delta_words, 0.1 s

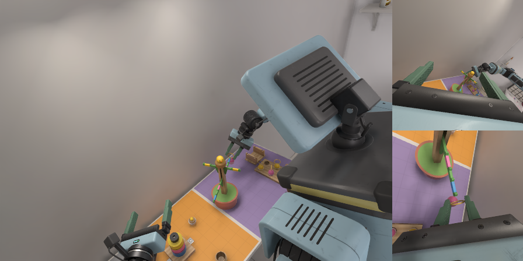R 48 788 846, -55 82 -14, -81 -48 32, 33. L -222 555 401, 3 7 100, 94 -34 -1, 110. Base. Camera 951, -9 58 81, 99 16 0

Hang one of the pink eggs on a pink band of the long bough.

R left 2 down 1 near 7 close 2 L right 0 B500500500
